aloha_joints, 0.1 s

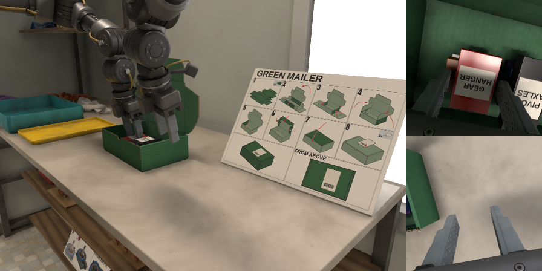R joints 96 44 -113 132 -63 -27 0, 452 -239 142, 32 13 -94, -9 -98 -17, 40. L joints 89 2 -116 89 -63 -11 -7, 528 39 58, 18 -1 -98, -5 -100 0, 57. Torso joints 800. Base. Camera 22 -817 354, 65 70 -29, 73 -69 0
[1.550, 0.042, -2.028, 1.549, -1.093, -0.191, -0.116, 0.52, 1.683, 0.763, -1.981, 2.308, -1.093, -0.469, 0.000, 0.36, 0.800, 0.000, 0.000, 0.000]

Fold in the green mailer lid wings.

[1.577, 0.048, -2.010, 1.576, -1.116, -0.175, -0.098, 0.52, 1.681, 0.805, -1.940, 2.204, -1.038, -0.299, -0.003, 0.32, 0.800, 0.000, 0.000, 0.000]
